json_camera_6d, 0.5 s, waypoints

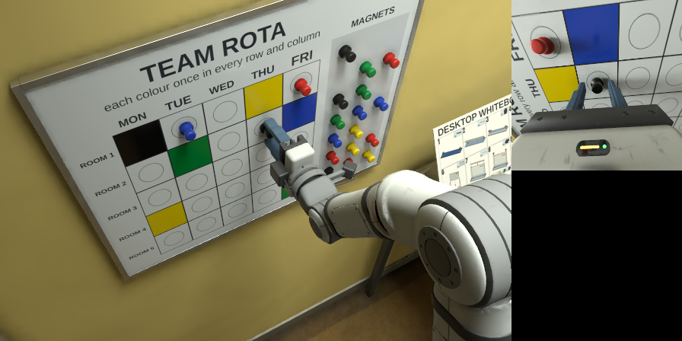R 30 -71 895, -46 -68 58, 3 64 77, 42. Camera 1880, -4 -63 -78
{"arm": {"position": [0.030, -0.071, 0.895], "rotation": [0.889, -0.372, 0.269, 0.032, 0.636, 0.771], "gripper": 0.042}}

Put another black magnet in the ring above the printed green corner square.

{"arm": {"position": [0.046, -0.057, 0.884], "rotation": [0.889, -0.371, 0.269, 0.032, 0.636, 0.771], "gripper": 0.042}}
